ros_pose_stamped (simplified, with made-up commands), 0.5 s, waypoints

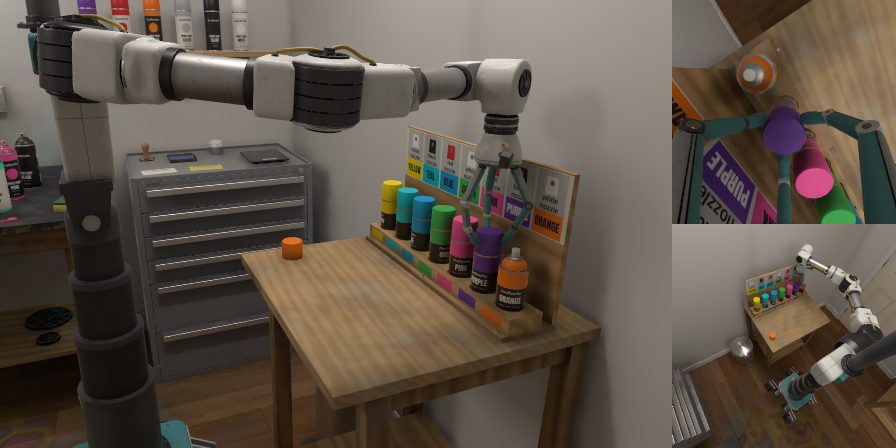R 703 -372 1003, 0 0 -100, -49 87 -1, 45, tips 0 -29 198, 26 14 199, -25 15 199. Base. Camera 50 -1131 1364, 38 87 -33, 92 -40 1
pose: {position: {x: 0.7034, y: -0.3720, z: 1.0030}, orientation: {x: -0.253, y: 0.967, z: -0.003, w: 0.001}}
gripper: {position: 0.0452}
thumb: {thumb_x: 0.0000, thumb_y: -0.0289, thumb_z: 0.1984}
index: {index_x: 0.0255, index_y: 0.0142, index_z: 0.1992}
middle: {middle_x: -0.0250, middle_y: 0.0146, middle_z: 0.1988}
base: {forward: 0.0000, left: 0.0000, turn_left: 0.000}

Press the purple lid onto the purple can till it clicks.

pose: {position: {x: 0.7024, y: -0.3711, z: 0.9883}, orientation: {x: -0.253, y: 0.967, z: -0.003, w: 0.001}}
gripper: {position: 0.0300}
thumb: {thumb_x: 0.0000, thumb_y: -0.0142, thumb_z: 0.1952}
index: {index_x: 0.0049, index_y: 0.0024, index_z: 0.1930}
middle: {middle_x: -0.0049, middle_y: 0.0029, middle_z: 0.1928}
